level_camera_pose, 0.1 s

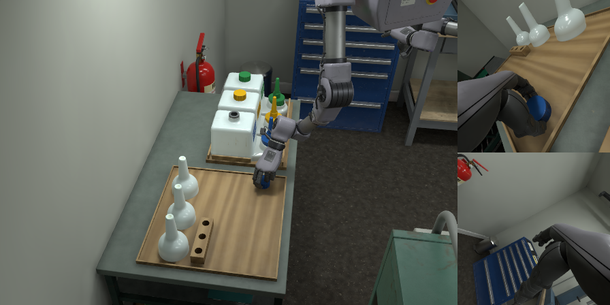R 695 904 1821, 10 77 63, -54 -49 68, 96, tips 15 -12 123, 26 105 124, 5 106 125, -16 106 122, -40 102 103. L 116 1202 1297, 0 100 0, 57 0 82, 50, tips 15 -14 124, 23 -80 126, 5 -79 125, -11 -40 66, -27 -38 59. Base. Camera 1234, -1 63 77, 100 1 0
R674726705510577563446451568096t500500500i500500500m500500500r500500500l500500500 L529801574500600500557500582050t500500500i500500500m500500500r500500500l500500500 B500500500

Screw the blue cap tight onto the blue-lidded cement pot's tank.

L529801574500600500557500582034t500499500i500502500m500504500l500501500
